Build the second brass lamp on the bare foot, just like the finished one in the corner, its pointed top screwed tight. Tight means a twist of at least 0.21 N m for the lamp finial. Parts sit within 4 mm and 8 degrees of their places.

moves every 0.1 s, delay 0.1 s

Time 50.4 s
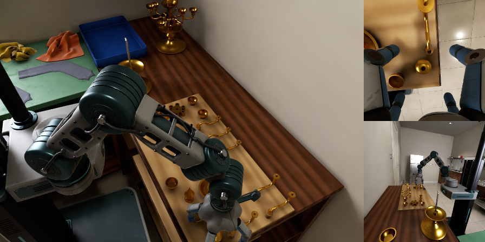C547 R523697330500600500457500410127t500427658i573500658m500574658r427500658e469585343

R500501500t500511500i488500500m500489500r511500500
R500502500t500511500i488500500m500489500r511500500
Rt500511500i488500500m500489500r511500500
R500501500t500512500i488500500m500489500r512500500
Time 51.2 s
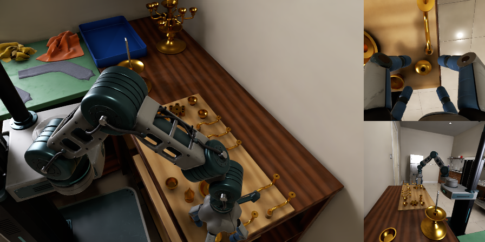C547 R523698330500600500457500410074t500456658i545500658m500548658r453500658e469586342

R500501500t500506500i495500500m500488500r512500500
R500501500t500504500i495500500m500494500r506500500
R500503501t500502499m500498499r502500499
R500510501t500507498i491500498m500493498r507500498
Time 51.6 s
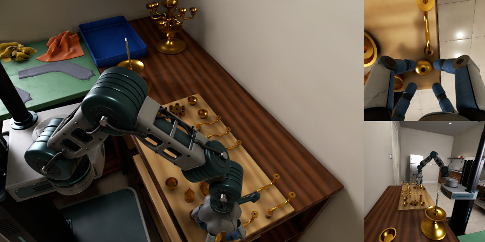C547 R523699330500600500457500410053t500465658i537500658m500537658r464500658e470586342

R499517501t500501500i498500500m500497500r502500500
R500520500
R500517500t500497501
R500512500m500501500
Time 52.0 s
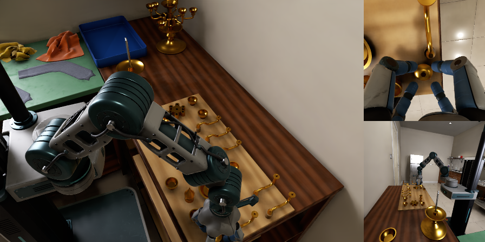C547 R523706330500600500457500410047t500467658i533500657m500533658r467500657e473590342

R499508500
hold
hold
Rt500505500i495500500m500496500r505500500
